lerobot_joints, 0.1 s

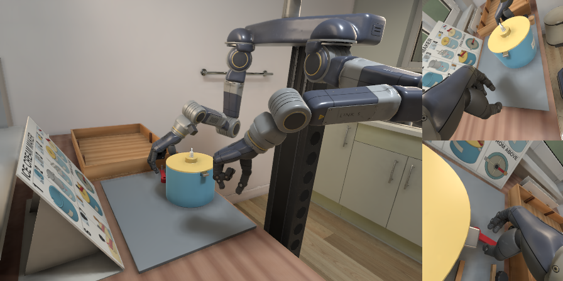R joints 32 6 -57 105 -19 -79 39, 454 -123 47, 0 -1 -100, 97 -25 0, 32, tips 15 23 125, 23 71 126, 6 70 125, -10 40 67, -21 39 60. L joints 78 78 -99 102 101 -54 -43, 427 249 149, 0 0 -100, -50 87 0, 16, tips 15 -25 125, 15 -69 126, 6 -43 74, -10 -40 66, -21 -39 59. Torso joints 623. Base. Camera 772 688 445, -51 -80 -31, -85 52 5
{"right_j1.pos": 31.7, "right_j2.pos": 6.1, "right_j3.pos": -56.7, "right_j4.pos": 104.5, "right_j5.pos": -18.6, "right_j6.pos": -79.2, "right_j7.pos": 39.3, "right_grip.pos": 34, "right_thumb_x.pos": 15.2, "right_thumb_y.pos": 23.0, "right_thumb_z.pos": 124.6, "right_index_x.pos": 23.5, "right_index_y.pos": 70.7, "right_index_z.pos": 125.8, "right_middle_x.pos": 6.3, "right_middle_y.pos": 69.9, "right_middle_z.pos": 125.5, "right_ring_x.pos": -9.8, "right_ring_y.pos": 40.1, "right_ring_z.pos": 66.5, "right_little_x.pos": -21.5, "right_little_y.pos": 39.1, "right_little_z.pos": 60.1, "left_j1.pos": 78.1, "left_j2.pos": 78.3, "left_j3.pos": -99.4, "left_j4.pos": 102.3, "left_j5.pos": 101.2, "left_j6.pos": -54.2, "left_j7.pos": -43.3, "left_grip.pos": 17, "left_thumb_x.pos": 15.2, "left_thumb_y.pos": -25.2, "left_thumb_z.pos": 124.8, "left_index_x.pos": 15.2, "left_index_y.pos": -69.0, "left_index_z.pos": 125.8, "left_middle_x.pos": 6.5, "left_middle_y.pos": -43.2, "left_middle_z.pos": 73.8, "left_ring_x.pos": -9.9, "left_ring_y.pos": -40.0, "left_ring_z.pos": 66.0, "left_little_x.pos": -21.3, "left_little_y.pos": -38.6, "left_little_z.pos": 59.0, "t1.pos": 623.1, "forward.pos": 0.0, "left.pos": 0.0, "turn_left.pos": 0.0}

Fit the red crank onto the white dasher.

{"right_j1.pos": 32.3, "right_j2.pos": 4.0, "right_j3.pos": -56.5, "right_j4.pos": 102.6, "right_j5.pos": -20.2, "right_j6.pos": -75.8, "right_j7.pos": 39.2, "right_grip.pos": 34, "right_thumb_x.pos": 15.5, "right_thumb_y.pos": 22.8, "right_thumb_z.pos": 124.6, "right_index_x.pos": 23.4, "right_index_y.pos": 70.2, "right_index_z.pos": 126.0, "right_middle_x.pos": 6.3, "right_middle_y.pos": 70.1, "right_middle_z.pos": 125.6, "right_ring_x.pos": -9.9, "right_ring_y.pos": 40.1, "right_ring_z.pos": 66.6, "right_little_x.pos": -21.3, "right_little_y.pos": 39.1, "right_little_z.pos": 60.2, "left_j1.pos": 78.1, "left_j2.pos": 78.3, "left_j3.pos": -99.4, "left_j4.pos": 102.3, "left_j5.pos": 101.2, "left_j6.pos": -54.1, "left_j7.pos": -43.3, "left_grip.pos": 16, "left_thumb_x.pos": 15.4, "left_thumb_y.pos": -24.5, "left_thumb_z.pos": 124.8, "left_index_x.pos": 15.1, "left_index_y.pos": -68.7, "left_index_z.pos": 125.8, "left_middle_x.pos": 6.4, "left_middle_y.pos": -43.3, "left_middle_z.pos": 73.9, "left_ring_x.pos": -10.0, "left_ring_y.pos": -40.0, "left_ring_z.pos": 65.6, "left_little_x.pos": -21.0, "left_little_y.pos": -38.6, "left_little_z.pos": 59.1, "t1.pos": 623.1, "forward.pos": -0.1, "left.pos": 0.0, "turn_left.pos": 0.0}
